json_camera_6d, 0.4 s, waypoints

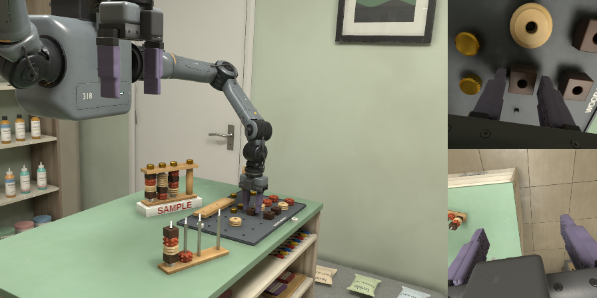R -141 -94 668, -4 98 20, -43 17 -89, 94. L 104 215 1583, -4 98 20, 83 14 -53, 41. Base. Camera 563, 4 -98 -20
{"right": {"position": [-0.141, -0.094, 0.668], "rotation": [0.902, 0.121, -0.415, -0.430, 0.166, -0.887], "gripper": 0.094}, "left": {"position": [0.104, 0.215, 1.583], "rotation": [0.551, -0.151, 0.821, 0.834, 0.143, -0.533], "gripper": 0.041}, "base": [0.000, 0.000, 0.000]}

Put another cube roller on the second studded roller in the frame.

{"right": {"position": [-0.141, -0.094, 0.669], "rotation": [0.902, 0.121, -0.415, -0.430, 0.166, -0.887], "gripper": 0.094}, "left": {"position": [0.104, 0.221, 1.585], "rotation": [0.550, -0.152, 0.821, 0.834, 0.141, -0.533], "gripper": 0.001}, "base": [0.000, 0.000, 0.000]}
